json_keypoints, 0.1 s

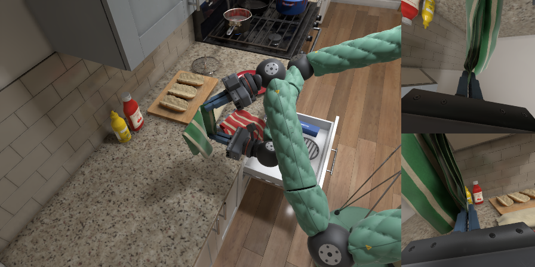R 855 -74 643, 92 -39 0, -39 -92 0, 4. L 862 -54 810, 89 33 -31, -35 94 0, 5. Base. Camera 796 518 1366, 11 -64 -76, -99 -7 -8
{"right": {"points": [744.0, -28.1, 643.8, 859.4, -63.2, 643.5, 850.0, -85.6, 643.5]}, "left": {"points": [754.5, -93.4, 846.8, 857.3, -42.0, 809.9, 865.8, -65.1, 809.8]}, "base": [0.0, 0.0, 0.000]}

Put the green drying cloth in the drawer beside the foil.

{"right": {"points": [741.3, -33.7, 642.6, 856.8, -67.7, 643.2, 849.6, -86.3, 643.9]}, "left": {"points": [754.1, -87.1, 848.0, 858.3, -40.9, 808.9, 865.6, -62.2, 809.6]}}
